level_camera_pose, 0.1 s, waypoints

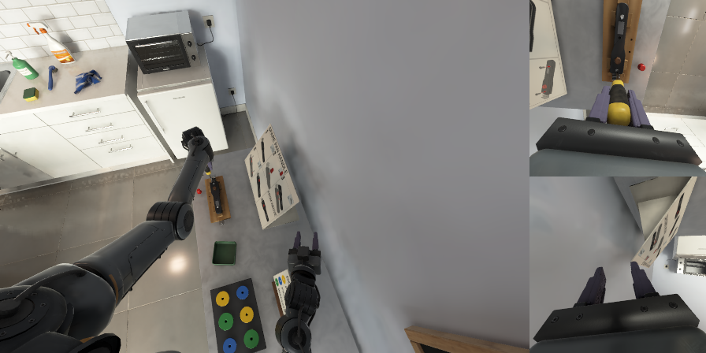R 144 713 170, 24 46 85, -95 29 11, 46. L -270 813 513, -2 100 1, -98 -2 -18, 30. Base. Camera 1012, 0 87 50, 100 0 0
R536678293524546585405529511046 L432703378498600501402498482030 B500500500

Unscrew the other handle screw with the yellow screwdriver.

R536678293524545586405529511046 L432703378500600503405499532000
